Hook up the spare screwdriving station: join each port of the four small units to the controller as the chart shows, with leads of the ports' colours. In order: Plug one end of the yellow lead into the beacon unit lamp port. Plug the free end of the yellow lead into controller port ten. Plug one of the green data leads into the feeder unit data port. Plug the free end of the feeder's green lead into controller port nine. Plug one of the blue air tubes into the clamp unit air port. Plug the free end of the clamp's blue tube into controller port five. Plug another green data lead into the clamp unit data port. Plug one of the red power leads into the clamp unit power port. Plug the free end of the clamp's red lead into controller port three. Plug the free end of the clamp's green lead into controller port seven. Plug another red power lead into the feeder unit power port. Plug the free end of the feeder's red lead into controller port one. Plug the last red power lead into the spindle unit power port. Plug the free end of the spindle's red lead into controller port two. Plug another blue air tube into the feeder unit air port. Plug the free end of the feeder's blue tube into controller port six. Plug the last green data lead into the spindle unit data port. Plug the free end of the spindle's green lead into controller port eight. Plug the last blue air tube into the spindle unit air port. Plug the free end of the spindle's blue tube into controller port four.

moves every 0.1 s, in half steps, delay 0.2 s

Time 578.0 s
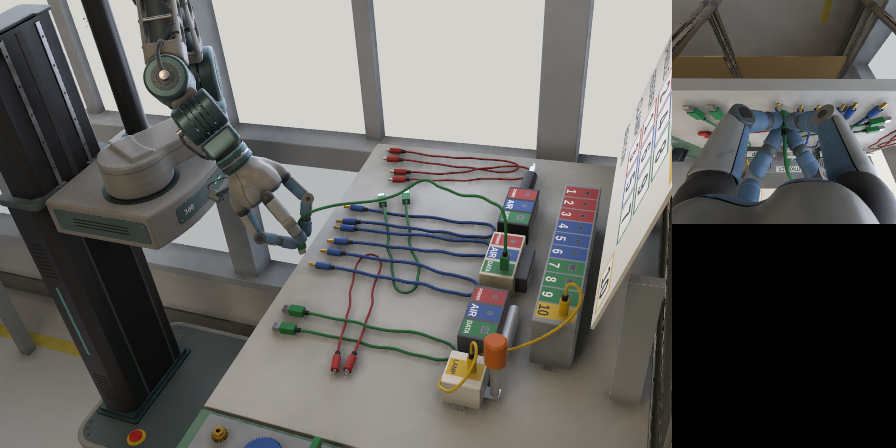C536 R458677485549585480582462543009t500484655i515500655m500513654r488500654e413571546

R461530475511500523500t500516491i475500484m500479486r521500486e514504465
R481534489511500529500t500518489i472500480m500475483r524500483
R495536497511500532500t500517490i474500482m500477485r523500485
R500536500511502532500t500519488i470500479m500474482r526500482
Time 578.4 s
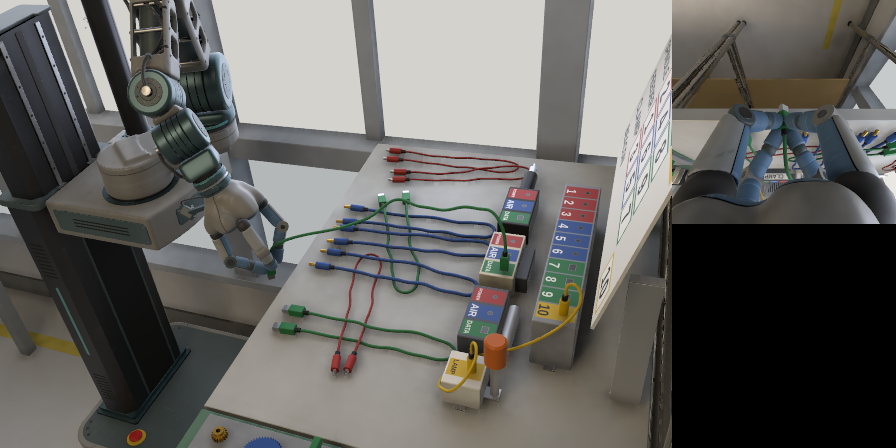C536 R447683478537592486587472541009t500484655i515500655m500512654r488500654e415571536

R501534498512502530500t500520488i469500478m500473481r527500481
R502528501510500525500t500521487i468500477m500472480r528500480
R502520501507500519500t500519489i470500479m500474482r526500482
R500512500503500512500t500515491i475500483m500479486r521500486
